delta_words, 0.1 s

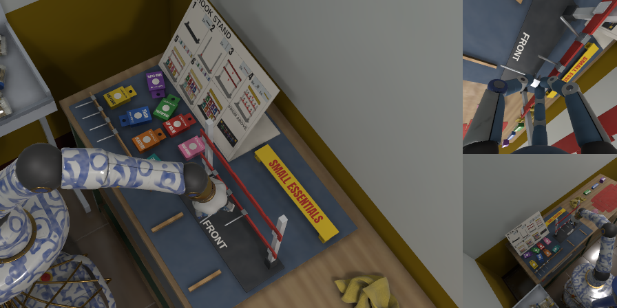R 45 1475 667, 28 94 19, 77 -34 55, 8, tips 0 -20 147, 7 4 146, -7 4 146. Base. Camera 1674, 4 87 48, 100 -5 0

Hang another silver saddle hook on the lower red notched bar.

R right 49 up 3 near 35 tipaway 3 cw 1 tipright 4 close 8t500505498i498497499m502496498 B500500500
